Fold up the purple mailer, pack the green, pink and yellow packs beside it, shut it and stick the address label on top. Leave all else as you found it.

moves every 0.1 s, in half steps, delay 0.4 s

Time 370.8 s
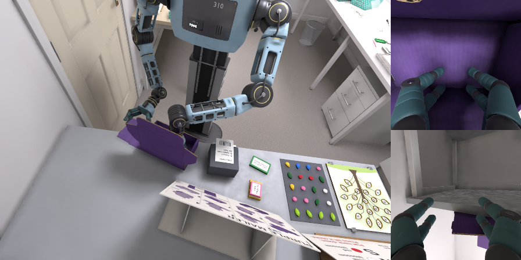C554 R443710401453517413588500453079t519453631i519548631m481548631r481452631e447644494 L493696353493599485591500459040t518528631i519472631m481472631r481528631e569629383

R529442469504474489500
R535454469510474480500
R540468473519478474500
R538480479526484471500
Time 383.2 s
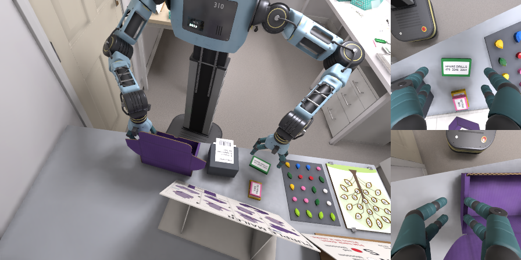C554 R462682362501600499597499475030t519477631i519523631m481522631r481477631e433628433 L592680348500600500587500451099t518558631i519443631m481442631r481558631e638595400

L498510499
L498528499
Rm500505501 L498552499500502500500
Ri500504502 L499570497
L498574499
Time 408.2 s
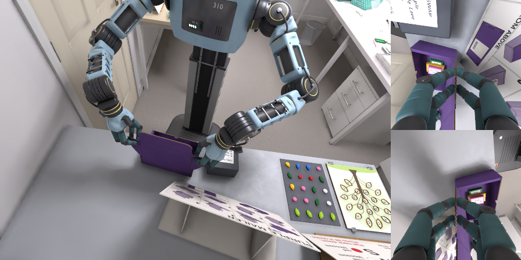C554 R458660347532593481554499584000t519494630i519506630m481507629r481494628e424618431 L520660330463593499505501400000t518506630i519493630m481493631r481506630e601614376

R509500511502544501500 L498500514501456498500
R509500511500544500500 L498500514501456498500
R510500509500542500500r500523485 L498500514500456500500
R510500509500542500500 L496500513500456500500
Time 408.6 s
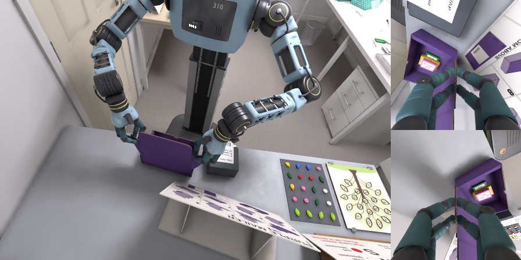C554 R459660348525593472575500566000t518494630i519506630m481507629r481494628e423621435 L519660332465593489533501406000t518506630i519494630m481493631r481505630e604615378

R510500509500544500500 L496500511500456500500
R512500508500544500500 L494500511501456498500
R512500508500544500500 L494500511501456498500r500472480
R511500506502544501500 L494500513501456498500
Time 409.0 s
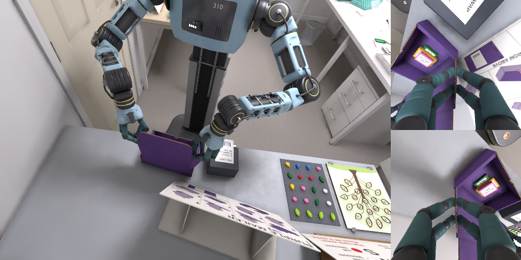C554 R461660350517593467589500545000t518494630i519506630m481508629r481495628e423623437 L519660334469593480555501417000t518506630i519494630m481493631r481505630e604616378

R511500506502544501500 L493500510500456500500
R511500504500544500500 L493500510500456500500
R511500504500544500500 L493500510500454500500
R513500504500544500500 L491500510501454498500
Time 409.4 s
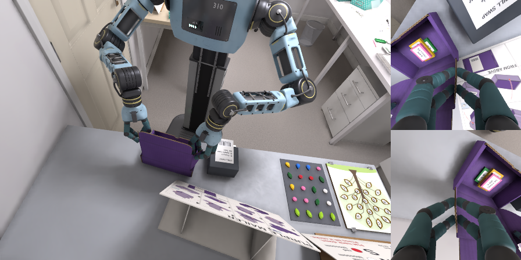C554 R463660351508593464598500521000t518494630i519506630m481508629r481495628e425625438 L517660336475593474574501433000t518506630i519494630m481492631r481505630e602618379

R512500502501544498500 L491500508500456500500
R512500502499542496500m500473482r500522486 L492500506501458503500
R512500502499540491500 L492500506502460507500
R510500501497538489500 L492500506503460511500
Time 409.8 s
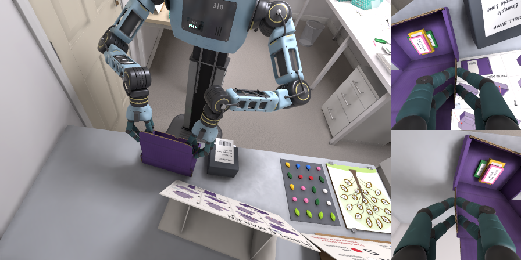C554 R465660351499593463600500496000t518493630i519506630m481508629r481495628e428627436 L516660337483593468589501454000t518506630i519494630m481492631r481505630e598620378

R508500501495536488500 L492500506502464513500m500533477r500473481
R509498499495532488500 L492500504502466513500
R506498500495526490500 L495500503501472511500
R504498499496520492500 L495500503499478508500
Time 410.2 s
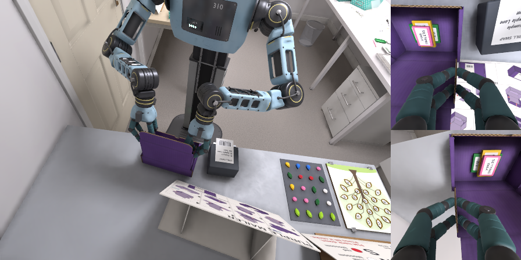C554 R467660351493593464596497472000t518493630i519506630m481508629r481495628e432629434 L514660338489593465597503477000t518506630i519494630m481492631r481505630e593622378

hold
R501500503499506497500
hold
R499498502
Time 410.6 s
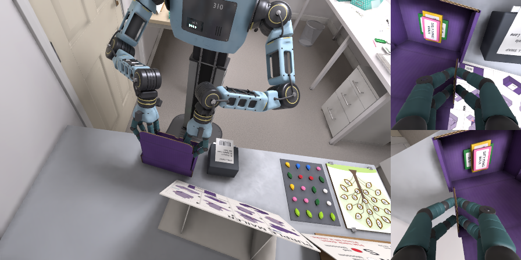C554 R468660350492593463589490456000t518494630i519506630m481508629r481496628e435631434 L513660338489593464599510495000t518506630i519494630m481492631r481505630e591624380

hold
Ri500469478m500472482r500521487
R501500504496500501500 L503502505497498501500
R501504511489500503500 L505504510491500503500
R503508522479500506500 L508510519479500506500
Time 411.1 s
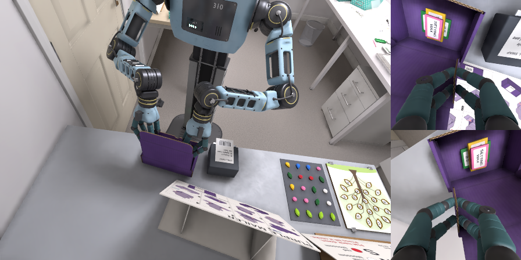C554 R469660350492592462587488452000t518494630i519506630m481508629r481496628e436631435 L512660338489592463599511498000t518506630i519494630m481492631r481505630e591625380

R507516532470502507500 L510516528468500509500
R507520536462502509500 L512522535461498511500
R509524538459500510500 L511526537458498512500
R507528536457500511500 L511528537458500512500t501480489m500533476r500474482
R506530535457500511500 L510530535458500512500
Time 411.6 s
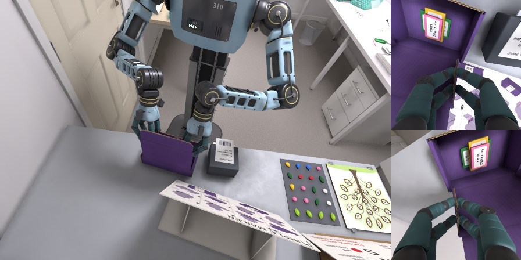C554 R469661352491590457587487453000t518494630i519506630m481508629r481496628e435632437 L513661340487590459599513498000t518506630i519494630m481492631r481505630e593626381

R506532533457500511500 L511532533457500511500
R505534531457500511500 L509534530457500511500
R505534529458498514500m500471481r500520488 L510534528457502509500
R504536528460496519500 L510536526456504505500
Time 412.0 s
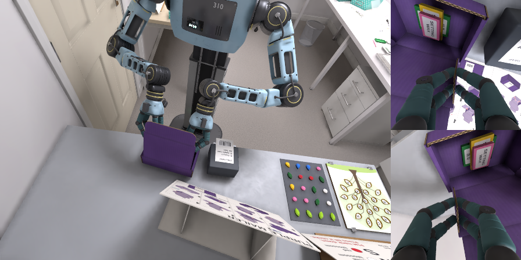C554 R470664357485577438588482456000t518494630i519506630m481509629r481496628e431637449 L514664345482577439598518494000t518506630i519494630m481492631r481504630e600629387

R502536526464492522500 L511534525456508499500
R501536523467492525500e502502534 L512534523458508495500
R500532519473492525500 L509530518463508492500
R501526515479494521500 L508524513470506495500
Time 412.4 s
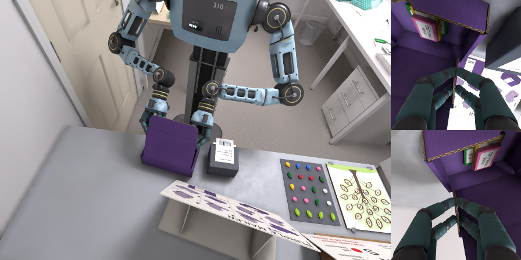C554 R471668362481557420590477462000t518494630i519506630m481509629r481496628e430639461 L516668350478558421597522489000t519506630i519494630m481492631r481505630e604633393

R501518511485496514500 L505516510480504496500
Li500531478m500534475
R501506504 L501504504
L501502503498500499500
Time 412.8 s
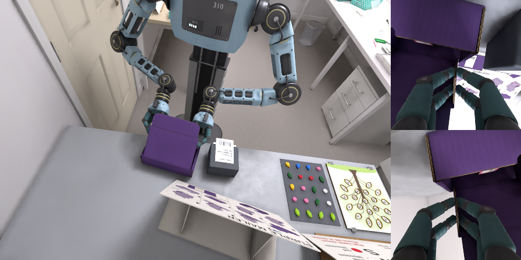C554 R472673365478537410594483470000t518494630i519506630m481508629r481496628e430640468 L517674353475537411596516479000t519506630i519494630m481492631r481505630e605635398

hold
hold
Rt500515492i500475485m500478487r500516491
Rt500505498i500491496m500492497r500506498
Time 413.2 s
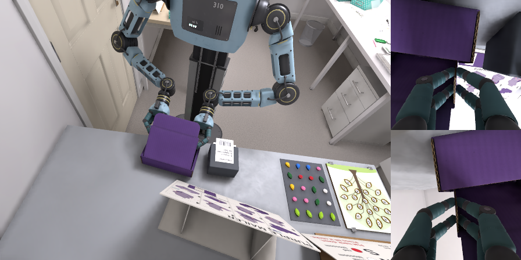C554 R472675366478529407595487473000t518494630i519506630m481508629r481495629e431641469 L518676354474530408596513476000t519506630i519494630m481493631r481505630e605636399

Rt500499500i500501500m500501500r500499500
Rt500497500i500503500m500503500r500497500
Rt500495500i500505500m500505500r500495500
Rt500492500i500509500m500508501r500491501
Rt500492500m500508501r500491501
Rt500493500m500503501r500493501
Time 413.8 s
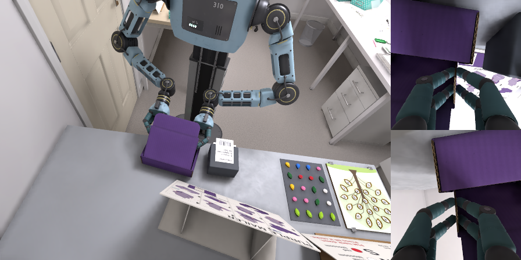C554 R472676366477529407595487473000t518492630i519507631m481509630r481494629e431641469 L518676354474530408596512476000t519506630i519494630m481493631r481505630e605636399

Rt500497500r500496501
Rt500500501
R501498503
R502496507506500500500
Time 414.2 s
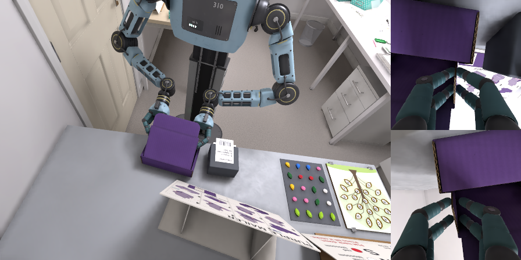C554 R472676366477530407595487473014t518484630i519514631m481516630r481487630e431641469 L518676354474530408596512476000t519506630i519494630m481493630r481505630e605636399

R504492514513500498500t500501500m500501500
R508488521523502495500
R510486526530502493500
R513484531534502492500
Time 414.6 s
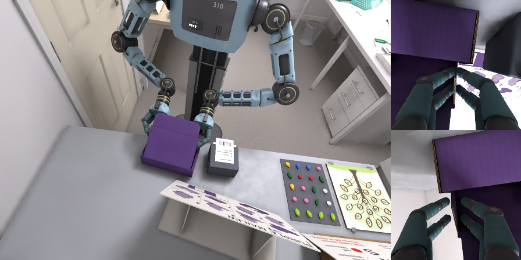C554 R472676366477530407595487473019t518482631i519517631m481516631r481483631e431641469 L518676354474530408596512476000t519506630i519494630m481493631r481505630e605636399

R513482531536502493500
R515482532538502493500
R515482532538500493500t500494500i500506500m500506500r500494500
R511480531530490503500
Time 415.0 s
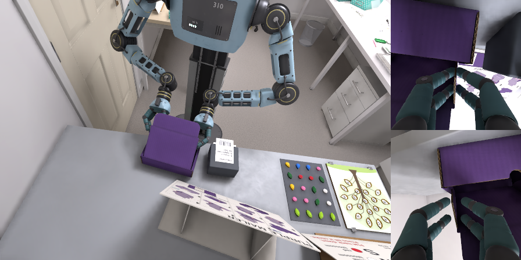C554 R473674370478543412595488470018t518483631i519517631m481517631r481483631e430640469 L518676354474530408596512476000t519506630i519494630m481493631r481505630e605636399

R510478528523478514500
R506476527518470523500
R507474525517466524500
R507474525517466526500
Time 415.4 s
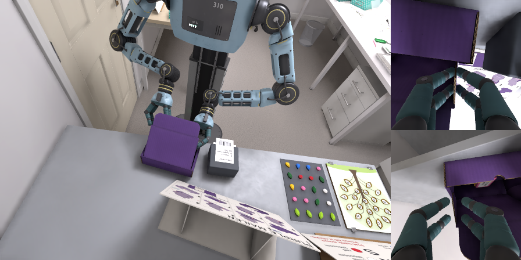C554 R475672376480562424594491467023t518480631i519519631m481519631r481481631e429640468 L518676354474530408596512476000t519506630i519494630m481493631r481505630e605636399

R507476525517466526500 Lt500481489r500474483
R507476525517466526500
R507476523517466524500
R508474519513466525500
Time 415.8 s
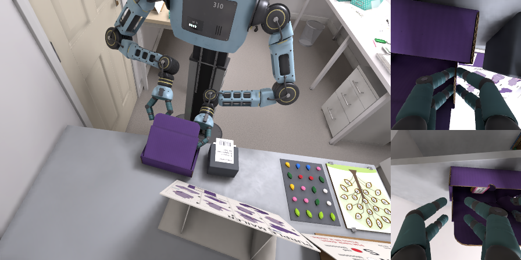C554 R477668380485568428599506484030t518477631i519523631m481523631r481477631e426637467 L518676354474530408596512476000t519506630i519494630m481493630r481505630e605636399

R512476514510466526500
R517474507506464527500
R518476502504464527500
R521474500502464526500
